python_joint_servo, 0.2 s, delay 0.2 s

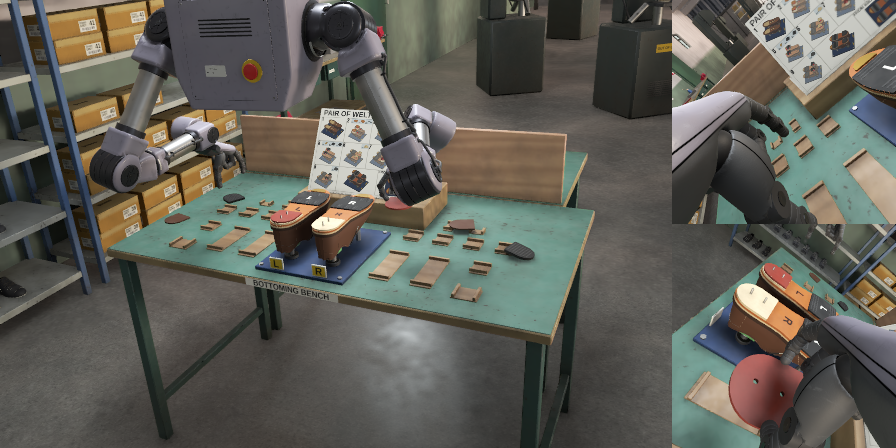R joints -18 27 126 60 -90 -61, 285 -251 195, -4 -1 -100, 13 99 -1, 41, tips 15 9 117, 24 85 117, 5 45 63, -12 43 55, -28 40 51. L joints -38 15 135 10 -50 0, 305 290 220, 16 1 -99, -97 19 -15, 57, tips 15 3 124, 25 -95 125, 5 -43 74, -11 -40 66, -27 -38 60. Torso joints 662. Base. Camera -1263 -717 837, 84 36 -40, 36 -93 -7
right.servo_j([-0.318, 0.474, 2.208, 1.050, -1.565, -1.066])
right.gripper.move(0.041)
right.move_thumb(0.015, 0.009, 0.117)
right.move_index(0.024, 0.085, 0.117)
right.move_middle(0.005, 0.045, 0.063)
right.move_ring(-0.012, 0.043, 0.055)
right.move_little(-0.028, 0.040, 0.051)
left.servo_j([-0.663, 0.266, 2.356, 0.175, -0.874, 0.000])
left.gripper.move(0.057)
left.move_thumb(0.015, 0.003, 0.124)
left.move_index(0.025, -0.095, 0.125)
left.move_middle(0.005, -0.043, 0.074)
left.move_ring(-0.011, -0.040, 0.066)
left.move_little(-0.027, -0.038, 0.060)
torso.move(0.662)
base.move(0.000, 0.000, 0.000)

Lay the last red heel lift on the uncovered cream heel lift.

right.servo_j([-0.318, 0.474, 2.208, 1.049, -1.567, -1.066])
right.gripper.move(0.026)
right.move_thumb(0.017, 0.021, 0.115)
right.move_index(0.023, 0.072, 0.115)
right.move_ring(-0.012, 0.042, 0.056)
right.move_little(-0.027, 0.040, 0.051)
left.servo_j([-0.665, 0.267, 2.357, 0.176, -0.872, 0.002])
left.move_index(0.025, -0.096, 0.125)
left.move_middle(0.005, -0.044, 0.074)
left.move_little(-0.027, -0.038, 0.059)
base.move(-0.018, 0.111, -0.055)
